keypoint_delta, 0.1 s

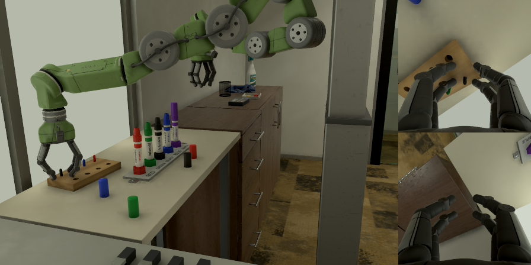R 11 193 1560, 0 100 0, -76 0 -65, 31, tips 19 -24 147, 18 24 146, -18 23 147, -18 -23 146. L -393 358 963, 0 100 0, -90 0 -44, 31, tips 19 23 147, 18 -24 147, -18 -24 146, -18 23 146. Base. Camera 398, -1 25 97, 100 2 0

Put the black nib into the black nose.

R500500500496500497503500503t500501499i500500500m500500500r500500500 L499501499496500498504500502i500499500m500499500r500501500 B500500500
